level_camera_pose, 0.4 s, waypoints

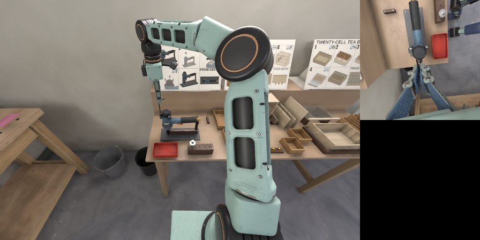R -102 368 526, 2 100 -1, 16 -1 -99, 3. Base. Camera 1473, 0 70 72, 100 0 0
R475592382502600499516499401003 B500500500

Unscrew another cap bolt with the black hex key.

R474593382501600499590499457000
